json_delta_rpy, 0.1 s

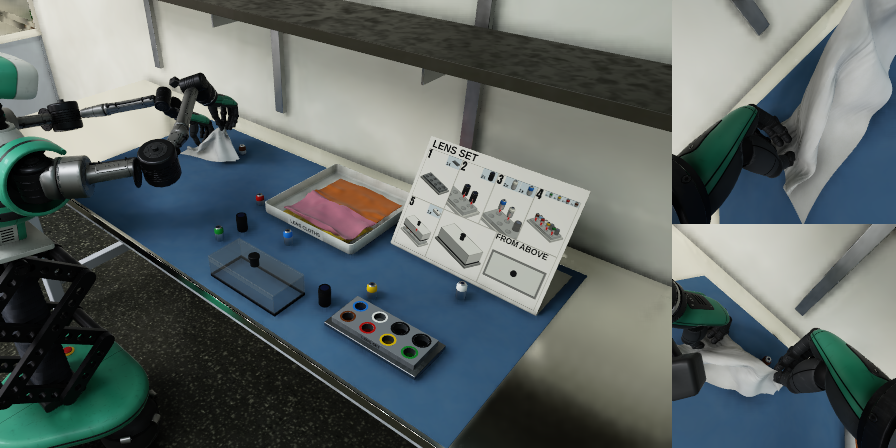R 668 -167 137, 10 6 -99, 98 18 11, 0, tips 16 39 125, 20 52 126, 4 51 126, -13 47 122, -28 49 109. L 686 -19 15, 4 -2 -100, -99 16 -5, 14, tips 15 -33 124, 21 -61 125, 4 -63 125, -13 -58 122, -27 -60 109. Base. Camera -373 -1602 906, 62 56 -55, 67 -74 0

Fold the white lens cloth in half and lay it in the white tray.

{"left": {"position": {"x": -0.8, "y": 0.2, "z": 0.7}, "rotation": {"roll": 0.3, "pitch": 2.2, "yaw": 0.0}, "grip": 0.17, "ring": {"ring_x": 0.0, "ring_y": -1.3, "ring_z": 0.0}, "little": {"little_x": 0.0, "little_y": -1.5, "little_z": 0.0}}}
